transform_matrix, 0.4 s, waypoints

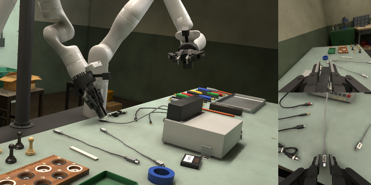R 258 55 39, 55 15 -82, 26 -97 0, 21. L 505 149 254, 21 -96 -16, -97 -18 -18, 21. Camera 853 -903 340, -42 89 -19, 89 44 11
right matrix: 0.792 0.262 0.551 0.258 0.216 -0.965 0.148 0.055 0.570 0.002 -0.821 0.039; gripper: 0.021
left matrix: -0.148 -0.966 0.212 0.505 -0.196 -0.182 -0.964 0.149 0.969 -0.185 -0.162 0.254; gripper: 0.021

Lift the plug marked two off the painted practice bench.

right matrix: 0.793 0.262 0.550 0.258 0.216 -0.965 0.148 0.055 0.570 0.001 -0.822 0.028
left matrix: -0.150 -0.966 0.211 0.505 -0.197 -0.180 -0.964 0.149 0.969 -0.186 -0.164 0.254
